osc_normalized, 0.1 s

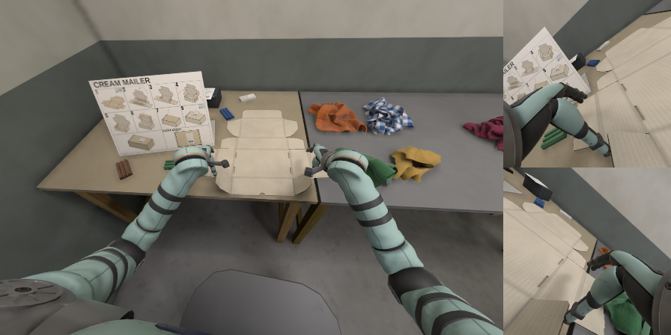R 565 -116 74, 22 17 -96, 97 6 23, 81, tips 8 -10 103, 18 89 104, 3 90 105. L 515 236 70, 21 -8 -97, -89 -42 -16, 81, tips 9 9 103, 18 -89 104, 3 -90 105. Base. Head 10 44. Camera 153 15 553, 59 12 -80, 17 -98 -3

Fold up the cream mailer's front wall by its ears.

[0.012, -0.070, -0.018, 0.045, -0.001, 0.058, -1.00, 0.008, -0.002, -0.002, 0.000, 0.000, 0.000, 0.000, 0.000, 0.000, -0.010, 0.077, -0.020, -0.056, -0.006, -0.011, -1.00, 0.007, 0.002, 0.000, 0.000, 0.000, 0.000, 0.000, 0.000, 0.000, 0.000, 0.000, 0.000, 0.000, 0.000]
